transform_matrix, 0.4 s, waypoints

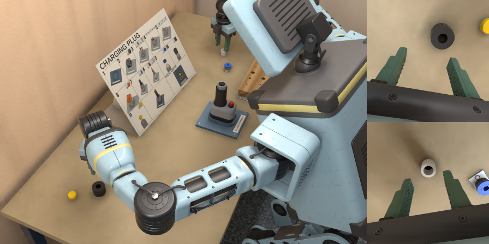R 620 -340 48, -1 -1 -100, -97 24 1, 46. L 493 474 78, 0 0 -100, 88 47 0, 62. Base. Camera -183 931 1091, 44 -55 -71, -78 -63 0
right matrix: -0.237 -0.971 -0.007 0.620 -0.971 0.237 -0.007 -0.340 0.009 0.005 -1.000 0.048; gripper: 0.046
left matrix: -0.471 0.882 0.003 0.493 0.882 0.471 -0.003 0.474 -0.004 0.002 -1.000 0.078; gripper: 0.062
base: 0.000 0.000 0.000

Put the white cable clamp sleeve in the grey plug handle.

right matrix: -0.237 -0.971 -0.007 0.620 -0.971 0.238 -0.008 -0.340 0.009 0.005 -1.000 0.048
left matrix: -0.723 0.691 0.010 0.496 0.691 0.723 0.001 0.509 -0.006 0.007 -1.000 0.062
